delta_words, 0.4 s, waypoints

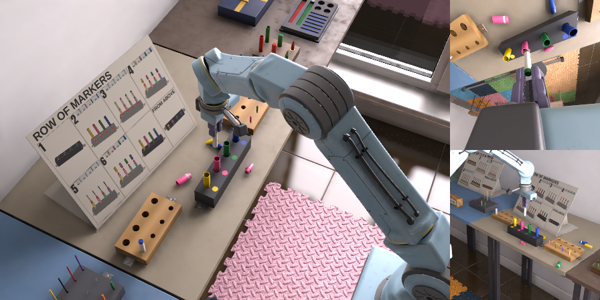R -21 1012 846, -1 100 0, 60 1 80, 10. Base. Camera 1207, 0 79 61, 100 0 0

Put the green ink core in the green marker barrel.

R right 28 down 14 away 37 cw 1 close 10 B500500500
